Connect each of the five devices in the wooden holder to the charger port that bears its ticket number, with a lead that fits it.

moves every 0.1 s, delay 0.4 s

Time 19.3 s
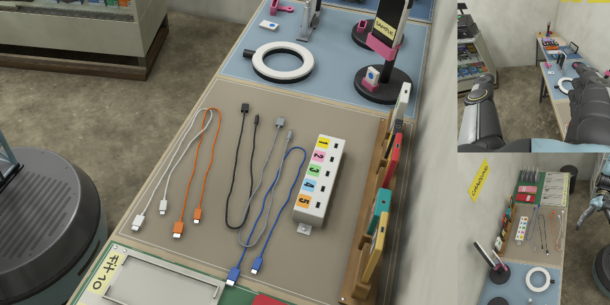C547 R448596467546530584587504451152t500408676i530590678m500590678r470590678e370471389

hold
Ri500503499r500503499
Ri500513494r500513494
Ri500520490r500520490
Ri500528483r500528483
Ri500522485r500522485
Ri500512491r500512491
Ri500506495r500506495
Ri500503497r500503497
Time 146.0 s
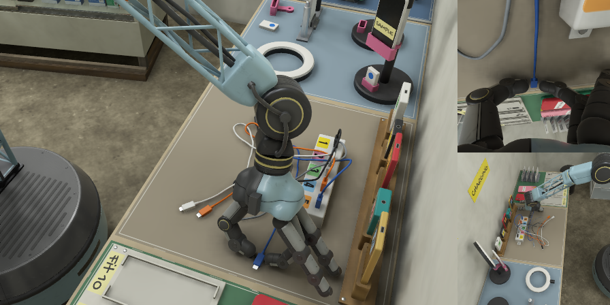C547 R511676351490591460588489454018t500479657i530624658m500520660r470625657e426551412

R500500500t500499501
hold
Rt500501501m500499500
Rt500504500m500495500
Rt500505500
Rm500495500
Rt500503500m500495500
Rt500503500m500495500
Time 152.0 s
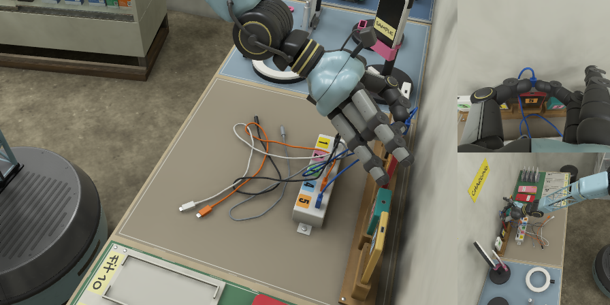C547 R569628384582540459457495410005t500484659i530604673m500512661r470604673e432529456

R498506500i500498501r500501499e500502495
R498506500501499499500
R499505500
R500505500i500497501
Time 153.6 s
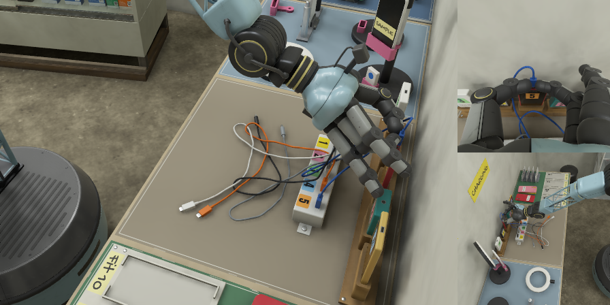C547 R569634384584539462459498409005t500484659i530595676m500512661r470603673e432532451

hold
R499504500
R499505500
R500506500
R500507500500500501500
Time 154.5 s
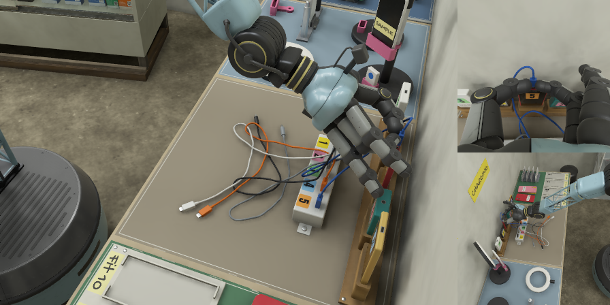C547 R568635384584539462460498409005t500484659i530595676m500512661r470603673e433533451

hold
R500508500
R500506500
R500506500
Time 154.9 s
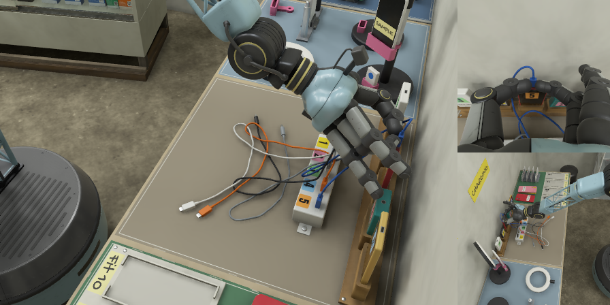C547 R568636384584539462460498409005t500484659i530595676m500512661r470603673e433533451

R500506500
R500506500
R499507500
R499508500
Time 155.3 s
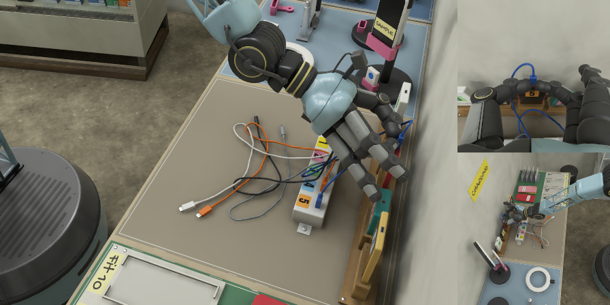C547 R568637384584539462460498409005t500484659i530595676m500512661r470603673e433534450

hold
R500509500
hold
hold
R500505500t500513492m500480488r500503499
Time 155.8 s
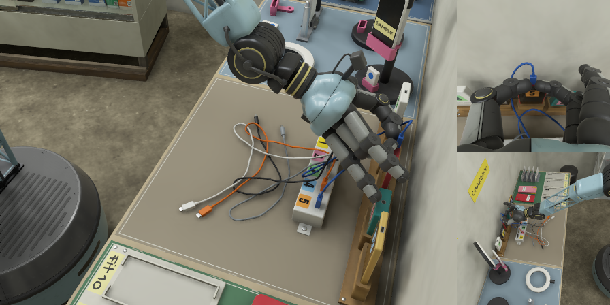C547 R568637384584538462460498409005t500484659i530595676m500512661r470603673e433534450

R500502500t500501500m500499500r500501500
R500501500500500500500t500499500m500501500
hold
Rt500498500m500502500
Ri500502499m500502500r500502499
Rt500494500i500505497m500505500r500505497
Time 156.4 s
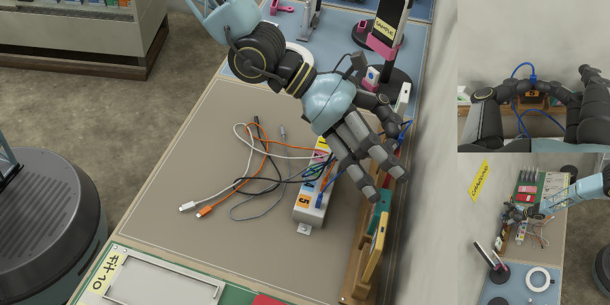C547 R568637384584539462460498409005t500484660i530595676m500512661r470604673e433534450

Rt500494499i500517491m500504499r500509494
Rt500495499i500520489m500502499r500515489
Rt500498499i500519488m500500499r500510492
R499499501t500495500i500512491m500503500r500507495
R496497502i500508493m500503500r500505496
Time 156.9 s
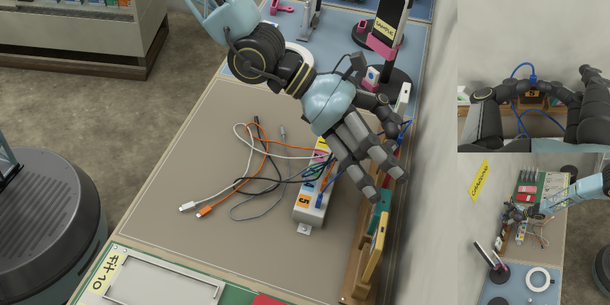C547 R568637384584539462460498409013t500481658i530601673m500516661r470607671e433534450

R492493504499499503500t500498501i500506495
R487490505499498506500t500501501i500504496r500505496
R483489504499497510500t500502500r500505496
R479491503499496514500t500502500i500501499r500505496
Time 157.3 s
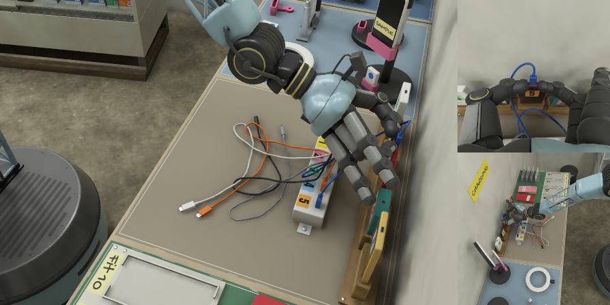C547 R568637384584539462460498409019t500477657i530620661m500519660r470615666e433533450

R476495502499495516500r500505496
R472499501498495517500r500505495
R469503499498494518500
R466505499499494519500r500504496
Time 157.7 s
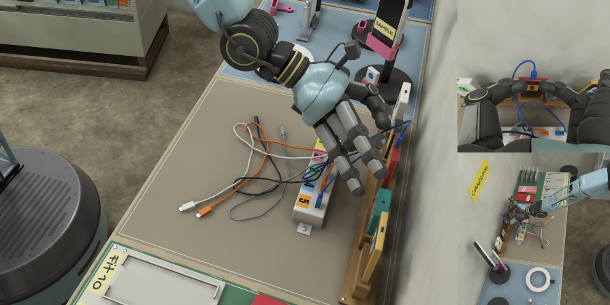C547 R561634386579549465464491407019t500477658i530624657m500520660r470619662e427524450

R463507496499494519500r500503497
R460511497499494519500r500503497
R459513496500494518500
R457515495500494518500r500503497e485491478
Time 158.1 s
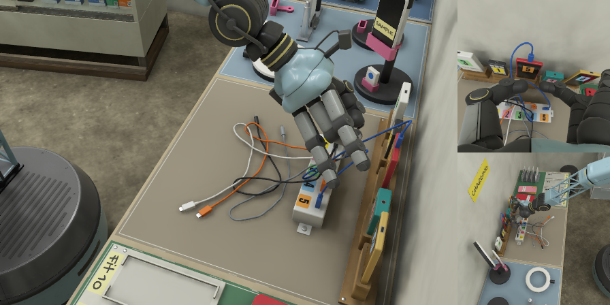C547 R547635386567567469475481405019t500478658i530625657m500520660r470620661e420514445

R457516494499494519500r500503497e488493481
R456518495499494519500r500503497
R457519494499494519500r500503497
R456519493499494519500
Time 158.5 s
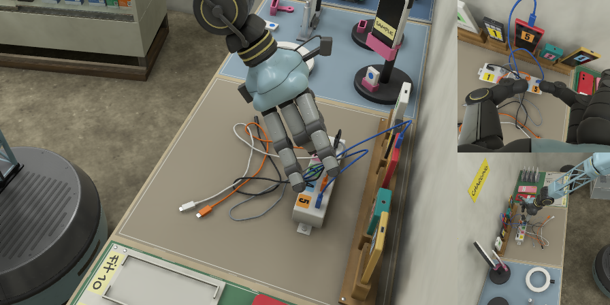C547 R532640385553580473487476404019t500478658i530624657m500520660r470618662e413508438

R458520494499494518500r500505496
R459520494499494518500r500506495
R462520494499495519500
R465520494499495519500r500505496
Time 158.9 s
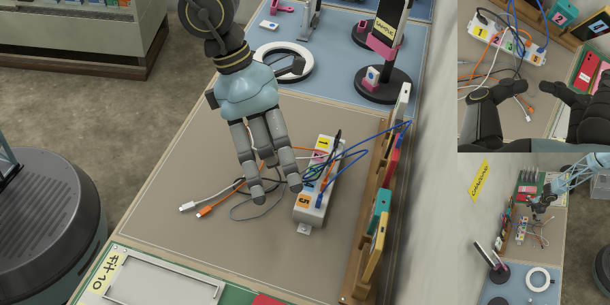C547 R513647383532591475502473404019t500478658i530624657m500520660r470616665e410507433

R469520495499494518500r500505496
R471519496499494518500r500505496
R476517497499494519500r500503497
R481517497498494519500
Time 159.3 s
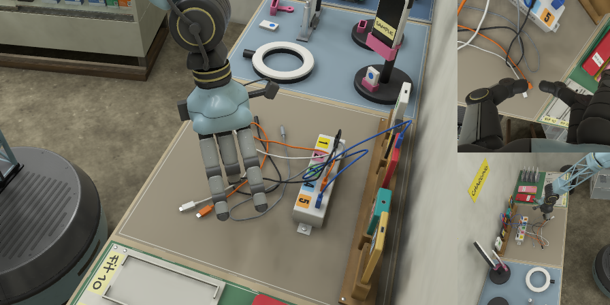C547 R495656381510596476517474405019t500478658i530624657m500520660r470619662e412510431

R487514497498495517500e517524499
R490512498499495515500
R494508499499496511500
R498506500499498507500
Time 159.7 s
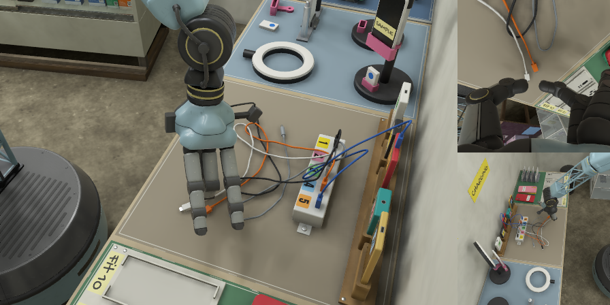C547 R482664380483595474533481408019t500478658i530624657m500520660r470624658e417517431

R500502501499499504500
R499501500
hold
hold
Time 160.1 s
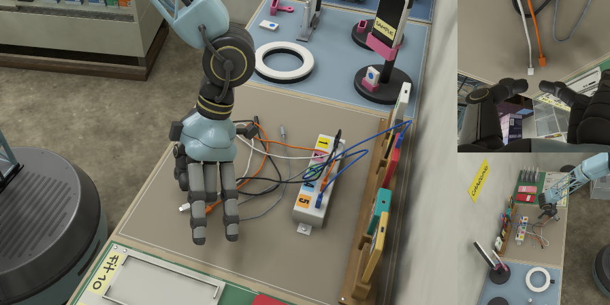C547 R479668379470591472541486410019t500478658i530624657m500520660r470624657e422525430

hold
R500502500
R500504500500501500500
R500506500
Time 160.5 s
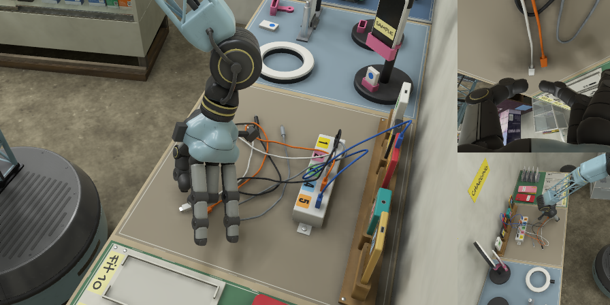C547 R479668379468590471542486410019t500478658i530624657m500520660r470624657e423526431

R500506500
R499505501
R499505501500501500500
R500506500
R500506500
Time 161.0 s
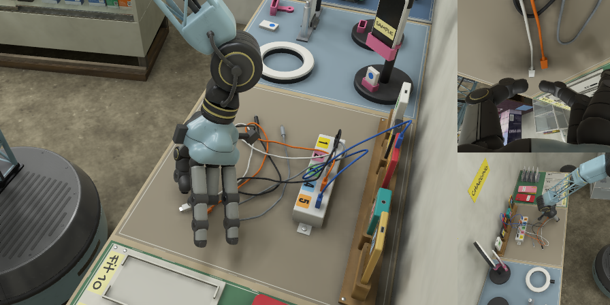C547 R479670379468590471541486410019t500478658i530624657m500520660r470624657e424527430

R499506500
R499505500
R500505500
R500505500
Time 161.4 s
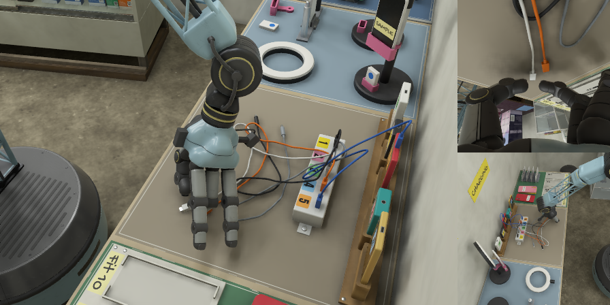C547 R479672379468590472540486409019t500478658i530624657m500520660r470624657e425529430

R500505500
R500505500
R500505500
R500500500
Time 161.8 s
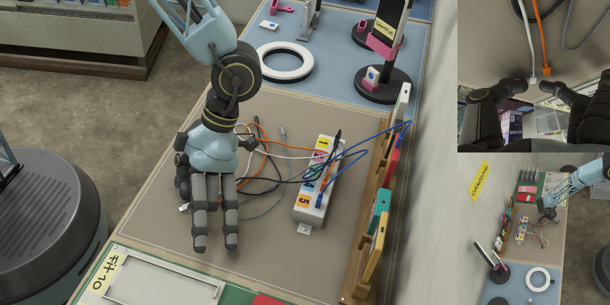C547 R479675379468590472540486409019t500478658i530624657m500520660r470624657e426530430

hold
hold
hold
hold
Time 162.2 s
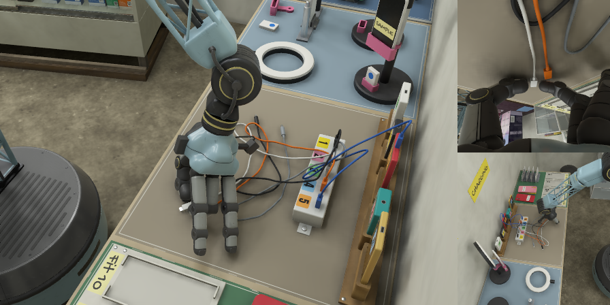C547 R479676380468590472540486410018t500479657i530624657m500520660r470624657e426531430

hold
Rt500501501m500498500
Rt500504500m500495499
R500500500t500505500
Rm500495500
Rt500504500m500495500
Rt500503500m500495500
Rt500504500m500498500
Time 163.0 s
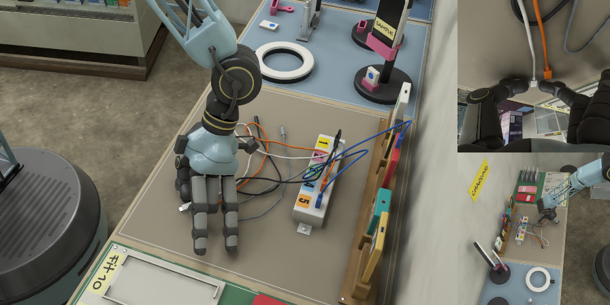C547 R479676379468590472540486409014t500480658i530624657m500517660r470624657e426531430

Rt500500499i500499501m500497498r500499501
Rt500502498i500494505m500493496r500494505
Rt500504496i500493506m500490494r500493506
Ri500492506r500492506
